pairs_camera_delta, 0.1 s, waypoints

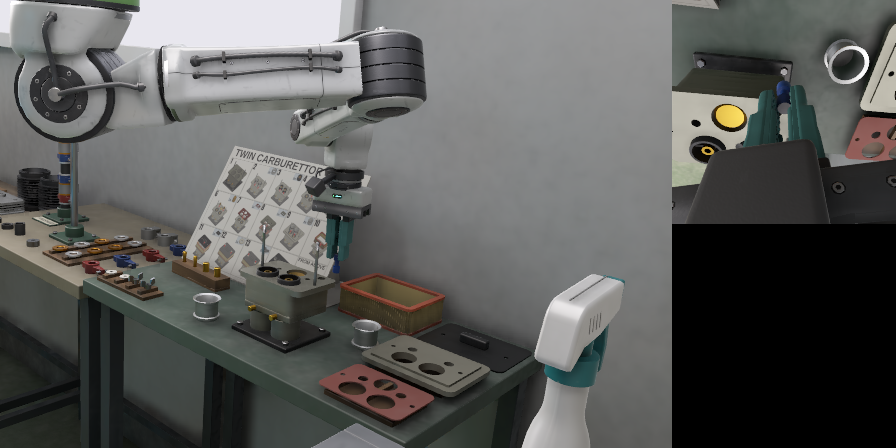R 3 50 1250, -8 97 24, 91 17 -37, 12. Base. Camera 1306, 8 -97 -24

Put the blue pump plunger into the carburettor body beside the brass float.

position x=-19 y=-8 z=-17 rotation rx=-0.2 ry=+1.2 rz=+0.5 grip=-5 | base forward=+0 left=+0 turn_left=+0.0
